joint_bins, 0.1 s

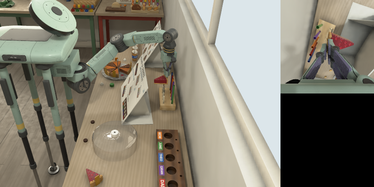R joints -48 118 79 74 65 107 39, 768 61 247, 0 0 -100, -94 -33 0, 2. Torso joints 600. Base. Camera 624 -1328 1045, -1 82 -57, 100 3 2

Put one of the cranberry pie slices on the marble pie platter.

117 125 124 130 133 128 155 0 128 128 128 128
